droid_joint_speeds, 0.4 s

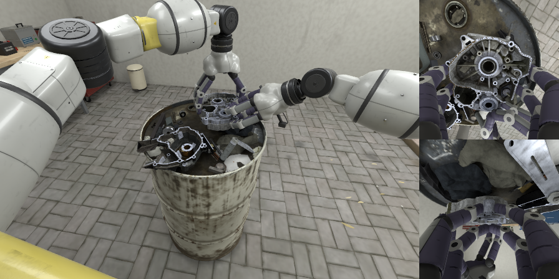R joints 93 25 -92 87 107 -38 -108, 830 120 995, 23 76 -60, -96 29 0, 21, tips 30 -23 234, 29 23 233, -29 10 229, -29 -10 229. L joints 105 14 -104 51 -72 92 -25, 911 199 987, -1 -1 -100, 50 -87 1, 187, tips 30 105 235, 29 -107 235, -29 -106 235, -29 79 235. Torso joints 557. Camera 152 24 1431, 73 22 -65, 28 -96 0

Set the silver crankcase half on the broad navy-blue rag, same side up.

[-0.14, 0.25, 0.16, 0.03, 0.22, -0.21, -0.46, 0.97, 0.000, 0.006, -0.003, 0.000, -0.008, -0.005, 0.000, -0.008, -0.005, 0.000, 0.008, -0.005, -0.03, -0.22, 0.01, -0.10, 0.02, 0.00, 0.28, 0.15, 0.000, 0.000, 0.000, 0.000, 0.000, 0.000, 0.000, 0.000, 0.000, 0.000, 0.000, 0.000, 0.002]
